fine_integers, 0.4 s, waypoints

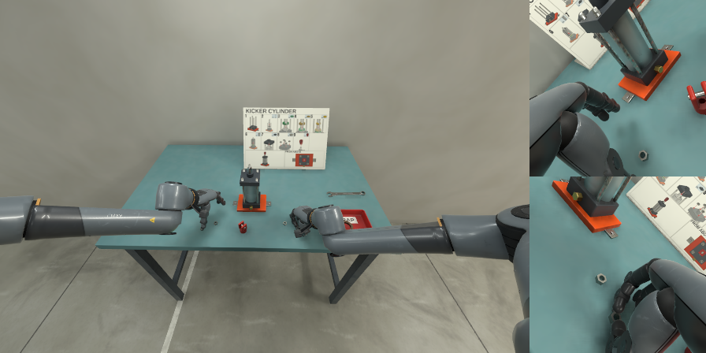R 543 -130 -1, 0 1 -100, 95 30 0, 1, tips 17 32 107, 25 56 108, 6 44 68, -13 41 60. L 565 194 64, 0 0 -100, -93 36 0, 96, tips 17 11 122, 29 -105 124, 6 -105 125, -13 -41 66. Base. Head 0 42. Camera 133 0 634, 74 0 -67, 0 -100 0
54273,-12968,-147,-18553,-25261,-99,132,1689,3230,10691,2477,5606,10850,560,4418,6798,-1329,4068,5974,56527,19377,6397,-17712,25906,-28,9600,1657,1103,12245,2892,-10468,12395,560,-10477,12468,-1314,-4060,6646,0,0,0,9,7331

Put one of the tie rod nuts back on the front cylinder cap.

54281,-13006,3906,-18554,-25250,-69,0,1826,3888,10453,2380,4925,10496,560,4419,6434,-1327,4167,5769,56553,19367,6378,-17713,25909,-23,9600,1665,1117,12267,2871,-10416,12487,560,-10494,12467,-1328,-4047,6594,1,2,-1,19,7332
